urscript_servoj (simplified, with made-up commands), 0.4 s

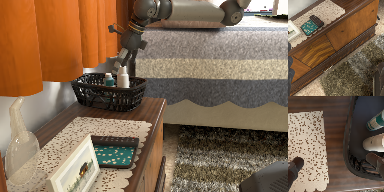R joints 6 23 17 88 -24 -78 144, 538 -540 201, 26 -34 -90, -72 -69 6, 96, tips 0 -60 145, 23 103 129, 0 54 146, -23 102 129. L joints -18 37 -15 122 -47 -15 90, 364 61 254, 34 -77 -54, -92 -17 -35, 126, tips 0 76 145, 23 -74 147, 0 -74 147, -23 -74 147. Torso joints 695. Camera 1036 353 414, -54 -79 -31, -83 56 0
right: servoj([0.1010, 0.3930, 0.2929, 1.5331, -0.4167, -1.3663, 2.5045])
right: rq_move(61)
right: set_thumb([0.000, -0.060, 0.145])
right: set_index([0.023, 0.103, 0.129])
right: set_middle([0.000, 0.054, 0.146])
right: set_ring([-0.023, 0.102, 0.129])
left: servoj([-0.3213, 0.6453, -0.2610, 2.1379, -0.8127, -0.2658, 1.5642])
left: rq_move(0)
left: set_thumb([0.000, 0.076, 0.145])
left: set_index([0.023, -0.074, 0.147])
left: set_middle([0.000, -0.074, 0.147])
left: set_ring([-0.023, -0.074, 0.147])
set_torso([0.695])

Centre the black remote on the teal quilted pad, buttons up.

right: servoj([0.2313, 0.3875, 0.0350, 1.4289, -0.3480, -1.3692, 2.6027])
right: rq_move(101)
right: set_thumb([0.000, -0.049, 0.145])
right: set_middle([0.000, 0.043, 0.147])
left: servoj([-0.3221, 0.6464, -0.2597, 2.1407, -0.8132, -0.2660, 1.5662])
